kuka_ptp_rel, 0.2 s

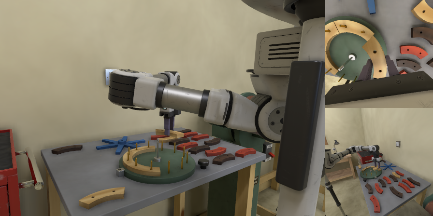R joints -49 98 85 110 81 92 88, 702 -57 112, 0 0 -100, 50 -87 0, 37. Torso joints 643. Base. Camera -7 499 351, 80 -58 -15, -59 -81 3

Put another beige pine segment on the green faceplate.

PTP_REL {A1 -0.03, A2 -0.97, A3 1.47, A4 0.59, A5 1.42, A6 -1.10, A7 -0.35}
GRIP(27.0)
